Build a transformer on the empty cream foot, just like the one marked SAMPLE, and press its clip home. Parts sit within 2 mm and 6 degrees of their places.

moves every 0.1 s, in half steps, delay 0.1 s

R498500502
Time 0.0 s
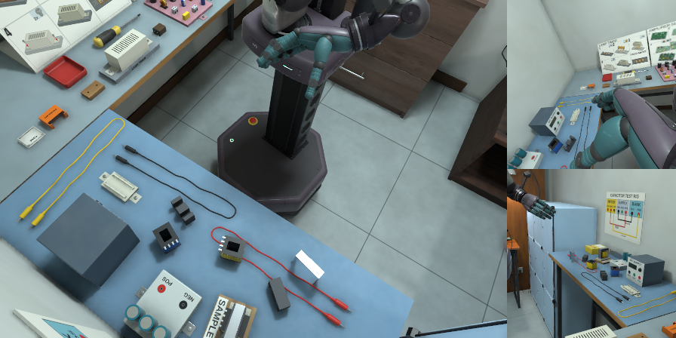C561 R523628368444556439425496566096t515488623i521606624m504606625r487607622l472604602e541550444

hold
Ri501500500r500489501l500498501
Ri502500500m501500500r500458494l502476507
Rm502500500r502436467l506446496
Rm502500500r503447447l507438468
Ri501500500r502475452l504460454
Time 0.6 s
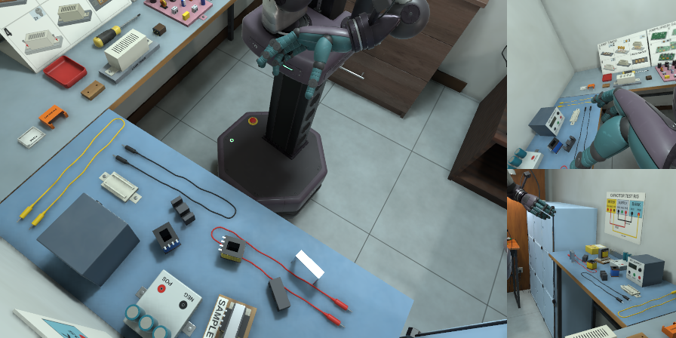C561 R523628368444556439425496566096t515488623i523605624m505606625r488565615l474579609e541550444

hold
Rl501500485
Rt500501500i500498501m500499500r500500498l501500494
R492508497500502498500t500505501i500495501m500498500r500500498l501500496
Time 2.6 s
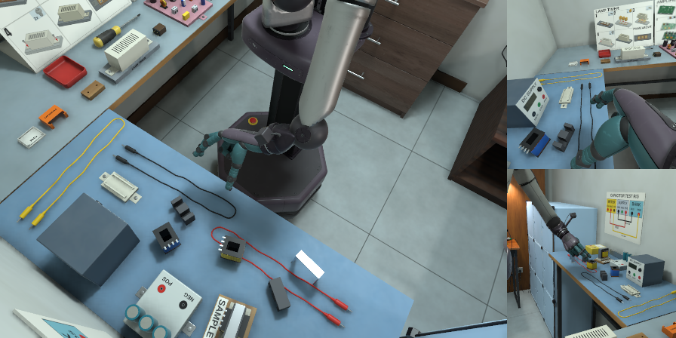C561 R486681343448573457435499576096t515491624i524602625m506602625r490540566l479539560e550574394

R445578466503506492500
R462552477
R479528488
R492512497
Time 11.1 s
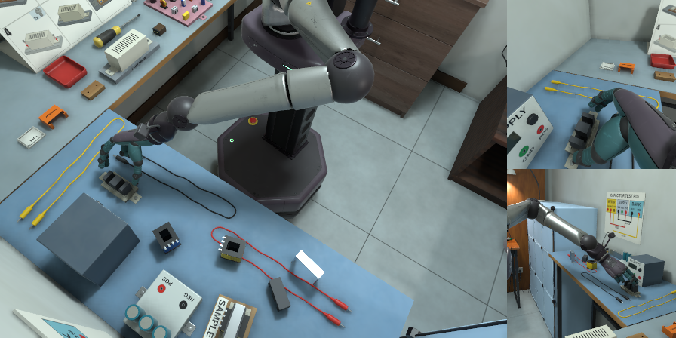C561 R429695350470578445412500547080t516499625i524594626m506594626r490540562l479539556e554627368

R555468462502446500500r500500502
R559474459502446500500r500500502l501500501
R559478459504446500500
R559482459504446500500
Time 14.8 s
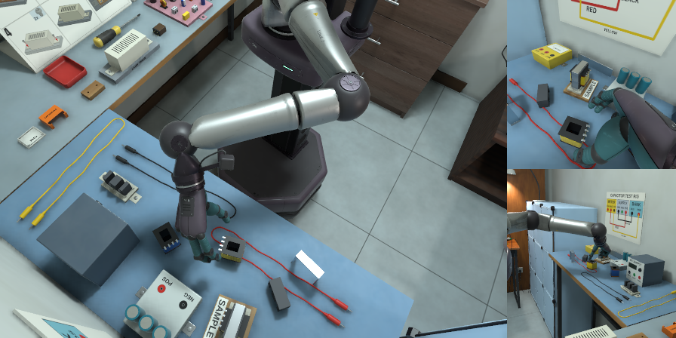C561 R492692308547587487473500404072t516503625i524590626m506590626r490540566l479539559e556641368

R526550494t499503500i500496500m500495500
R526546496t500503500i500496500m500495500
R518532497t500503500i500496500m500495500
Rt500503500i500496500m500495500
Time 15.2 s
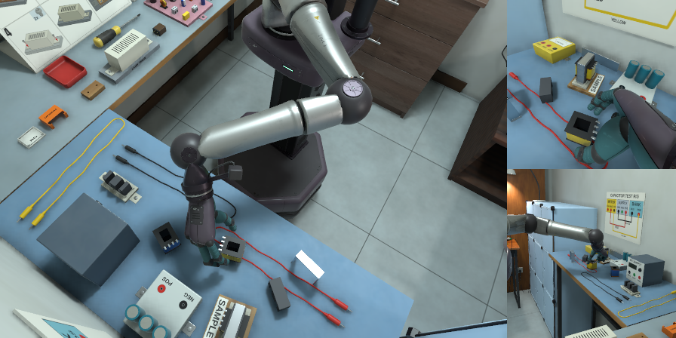C561 R496700306547587487473500404064t515506625i524586626m506584626r490540566l479539559e558645369

Rt500503500i500496500m500495500
Rt500504500i500496500m500495500
Ri500495500m500495500
Rt500504500i500495500m500494500
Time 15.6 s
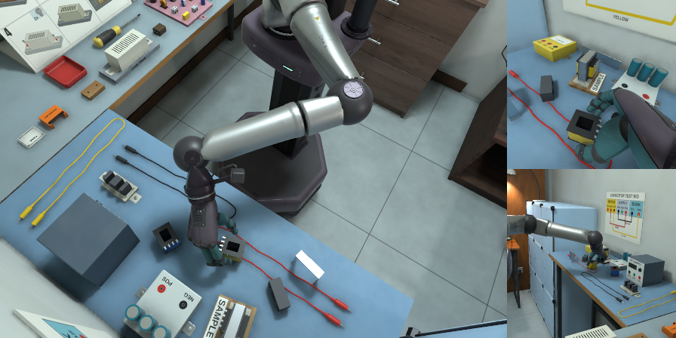C561 R497702306547587487473500404055t515509625i524581626m506578626r490540566l479539559e559646369

Rt500504500i500495500m500495500
Rt500504500i500494500m500494500
Rt500505500i500494500m500500499
Rt500505500i500494500m500502500
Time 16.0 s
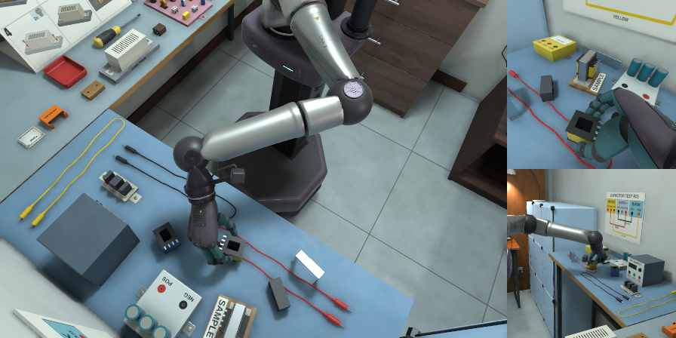C561 R497702306547587487473500404044t515514625i524574626m506572626r490540566l479539559e559646369

Rt500505500i500494500
Rt500502500i500498500m500499500
R500494502t501509499i499495499m500495499r500500499l500501499
R500482504500502500500t501517497i499492498m500491498r500500497l500500498
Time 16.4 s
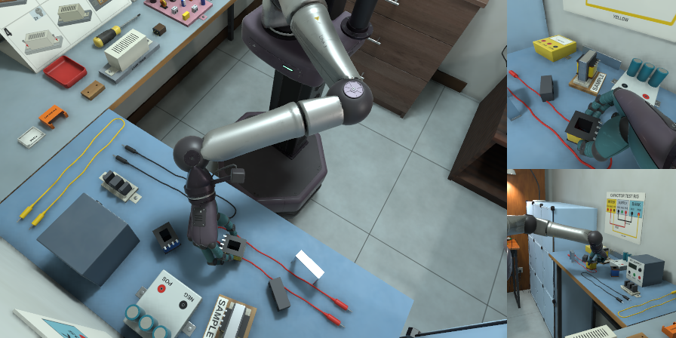C561 R497702306547587487473500404041t515516625i524571626m506574625r490540566l479539559e559646369

R496464504500506500500t502521495i498489497m500490497l501500497
R487452513498518500500r500500497l501500497
R474446522498530500500t503522495i499487497m499489497r500500497e523478506
R459450533500542500500r500500497l500500497
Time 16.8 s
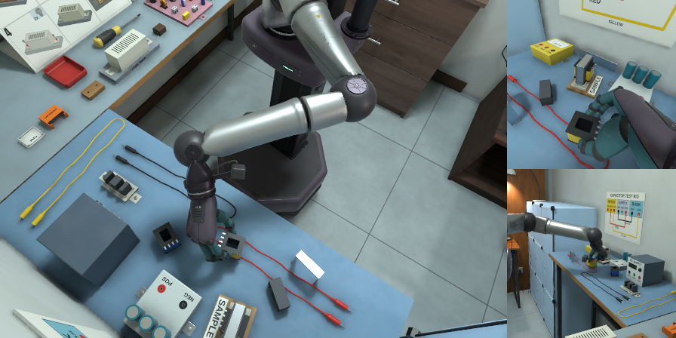C561 R496697307546587485468500405038t515518624i523571626m506571625r490540563l479539556e560643369

R445454540500548500500r500500497
R435460545500550500500m500490497r500500497l500500498
R432464550500552500500i498487497l500501498e514486505
R430468550500552500500r500501497
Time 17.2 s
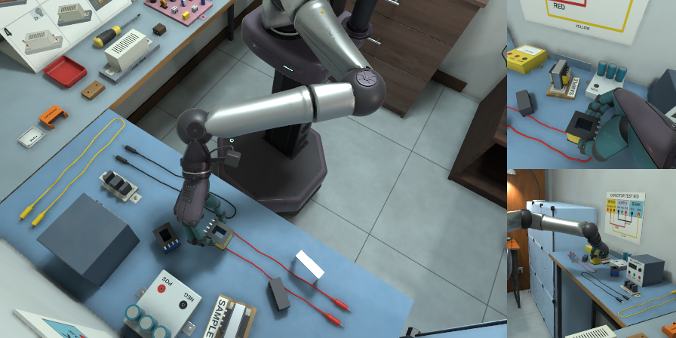C561 R487690312541587474445500416037t515518624i524570626m506570625r490540559l479539554e564640370

R430472552500552500500
R428476552500552500500
R428478552500552500500r499501499l500501499e504492500
R428480552500552500500e502494500
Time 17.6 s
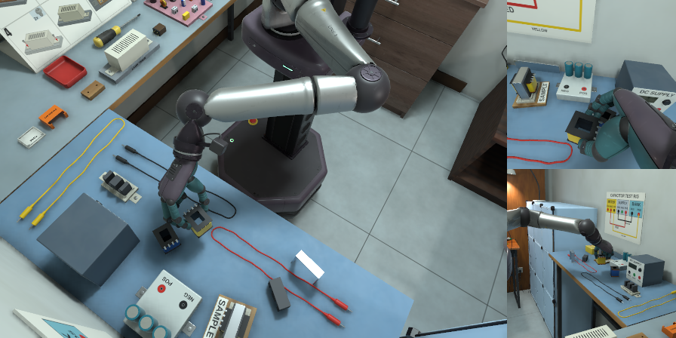C561 R476686319532587463424500435037t515518624i524570626m506570625r491541557l479540552e565637371

R428480552500552500500
R428482550500552500500r500502499l500501499
R428484550500552500500e496492498
R428486550500552500500
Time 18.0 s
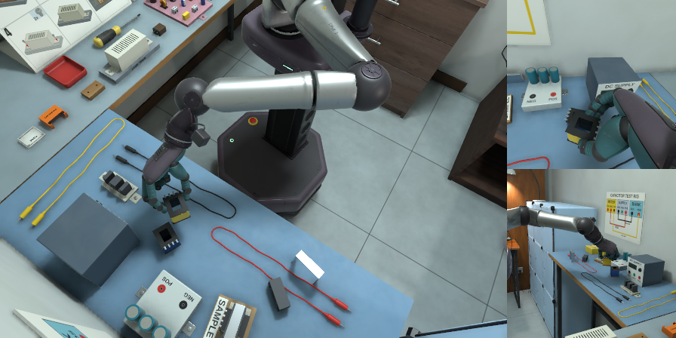C561 R464684327520587456409500459037t515518624i524570626m506570625r490543556l478541551e565636371

R428488550500554500500
R428490550500554500500
R428492550500552500500
R428492550500552502500e481504493
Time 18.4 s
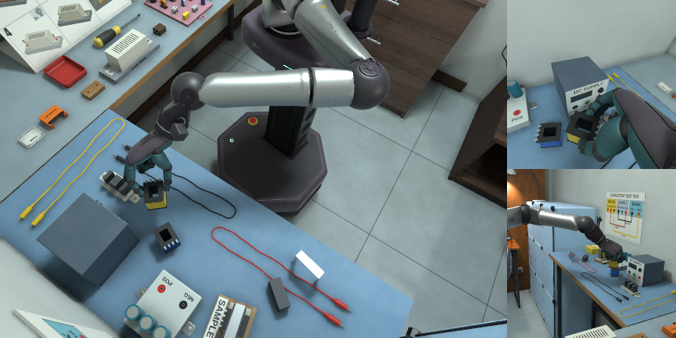C561 R452682334507587452401501487037t515518624i524570626m506570625r490543556l478542551e563634370

R428494550500552502500
R428496550500552502500
R428500550500552500500e469512490
R430506548500552500500
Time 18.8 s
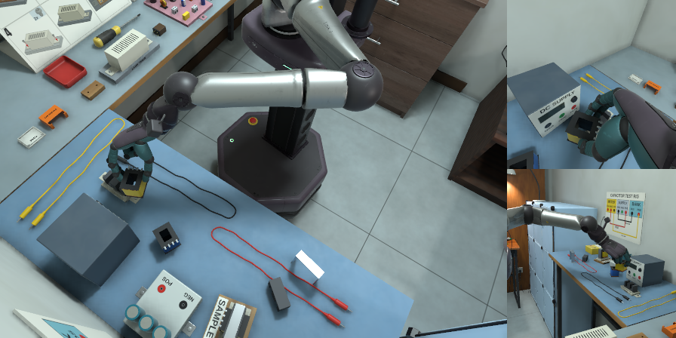C561 R440682341493588452401500515037t515518624i524570626m506570625r490543556l478542551e560634369

R433512545500552500500
R443518539500550500500
R454524532500544502500
R472526520500532502500
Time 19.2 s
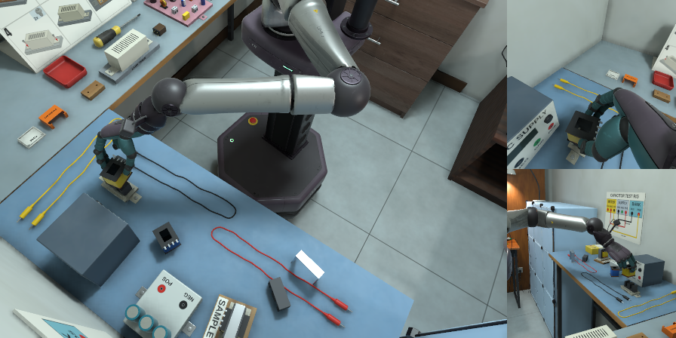C561 R429684348481588456409501542037t515518624i524570626m506570625r490543556l478542551e554637367

R485526511498522500500
R492524507498512500500e496528500
R498522504e496522500
Re502520502
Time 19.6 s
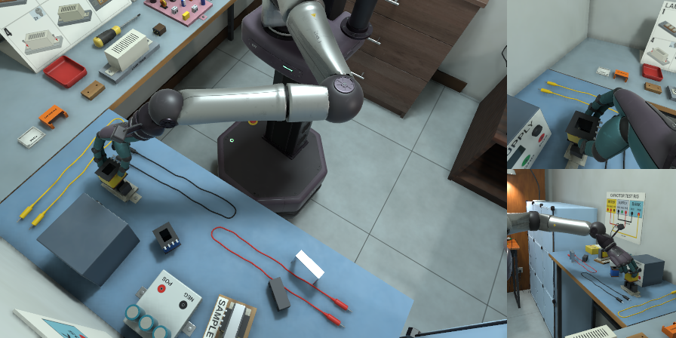C561 R426688349475587458415500552037t515518624i524570626m506570625r490543556l478542551e552641367

hold
R500500502
hold
hold
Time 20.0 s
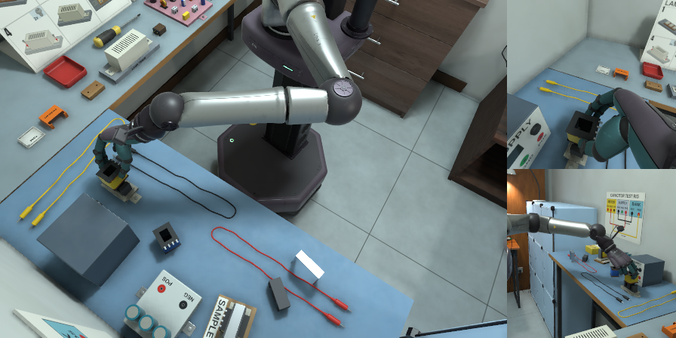C561 R426690349475587458415500553037t515518624i524570626m506570625r490543556l478542551e552644367

hold
R500502504
R500504504500502500500
R500510504
R500514502
R500520502
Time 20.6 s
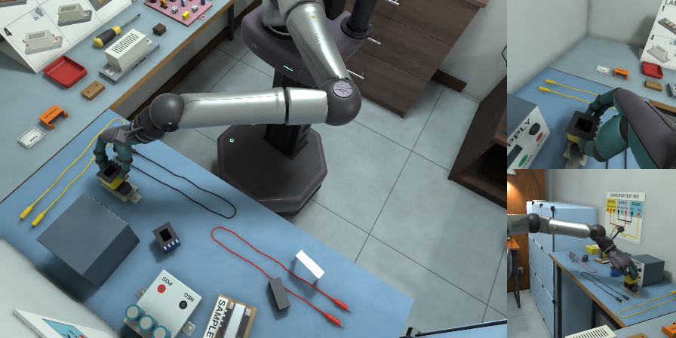C561 R426691350474587459415500553037t515518624i524570626m506570625r490543556l478542551e552644367

R500526502
R500528504
R500526504
R500520504
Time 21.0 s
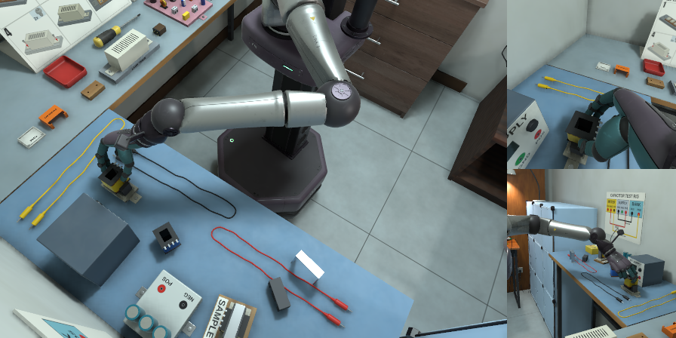C561 R426695349474587459415500553037t515518624i524570626m506570625r490543556l478542551e552646367

hold
hold
hold
Rt501511499i499493499m500495499
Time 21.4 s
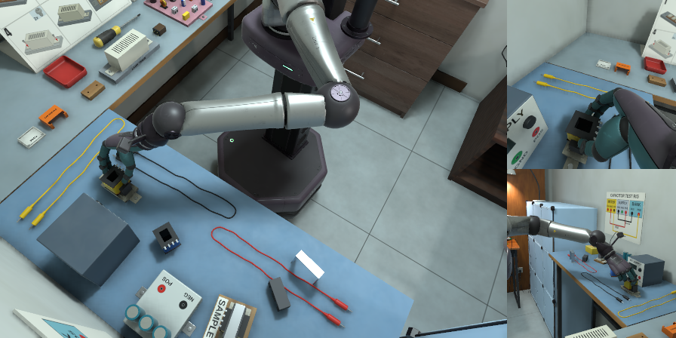C561 R426697350474587459415500553038t515518624i524570626m506570625r490543556l478542551e552647367

R500500502t499500500i499500500m500500501
R500498502t500498500i500502500m500502500
R500494502t500496500i500504500m500504500
R502478506t500491499i500513499m500512499r500499502l500499501e504492500
R505456510500498500500t500479499i500524499m500524499r500496504l501497503e506482500
R513440507502488500500t500476499i500525500m500528500r500499505l501498505e510462499
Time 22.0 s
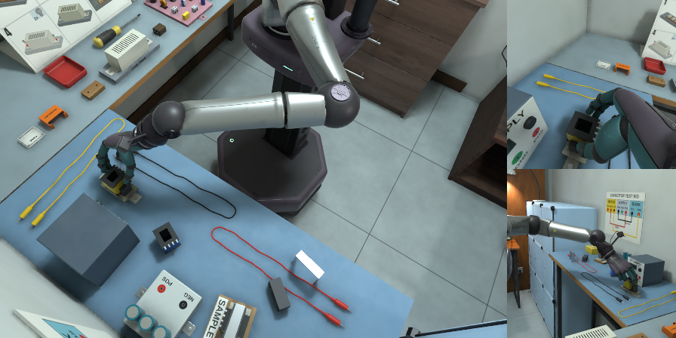C561 R426696350474587459415500553053t515511624i524579626m507578625r490543557l478541551e552647367

R520436498502474500500t500483500r500499503e510446499
R535440483504460498500i500509500m500509500r500500506l500500502e518442501
R546448472504452498500l500500503
R557456459504448498500t500501500r500499505
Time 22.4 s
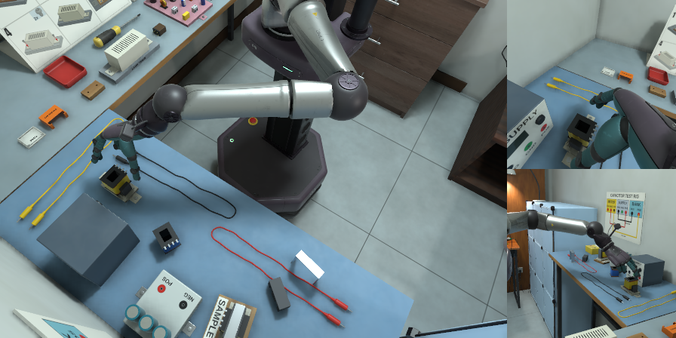C561 R430686349481588457409500541096t515490624i524602625m507602625r490541563l478539556e554640367

R564466453504448498500r500500502l500500503e529460510
R568472448506448500500e533470511
R570474446506448500500e531476512
R572478446506448500500l501500501e531480512
